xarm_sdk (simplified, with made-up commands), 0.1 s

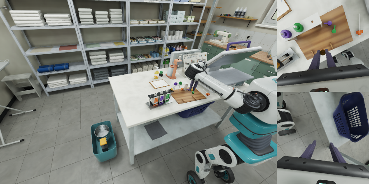R 258 -360 728, 36 8 -93, 86 -41 30, 60. L 490 179 967, 1 0 -100, -24 -97 0, 23. Base. Camera -244 915 1610, 76 -21 -61, -25 -97 3
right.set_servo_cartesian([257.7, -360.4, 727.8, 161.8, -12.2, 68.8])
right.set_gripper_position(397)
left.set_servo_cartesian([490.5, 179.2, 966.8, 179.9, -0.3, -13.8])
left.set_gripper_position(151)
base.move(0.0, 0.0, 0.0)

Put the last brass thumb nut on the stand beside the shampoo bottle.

right.set_servo_cartesian([257.7, -360.4, 727.7, 161.8, -12.2, 68.8])
left.set_servo_cartesian([485.4, 230.7, 987.8, 180.1, 0.1, -12.3])
left.set_gripper_position(0)
base.move(0.1, 0.0, 0.0)
